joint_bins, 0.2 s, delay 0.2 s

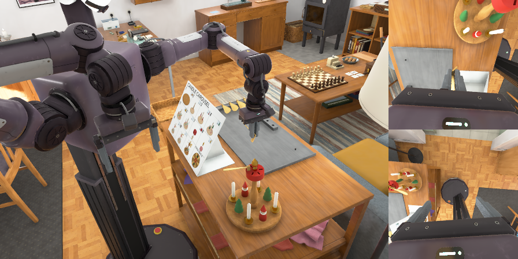R joints 163 47 -116 138 -76 54 -154, 292 -163 1242, 0 0 -100, -50 -87 0, 110. L joints 96 69 -102 108 -83 0 -93, 431 338 1002, -1 0 -100, -67 -74 0, 8. Torso joints 814. Base. Camera 690 -514 1651, -43 70 -57, 88 47 -9

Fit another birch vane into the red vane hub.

129 127 129 127 127 130 127 255 147 113 109 124 139 142 110 18 125 128 128 128
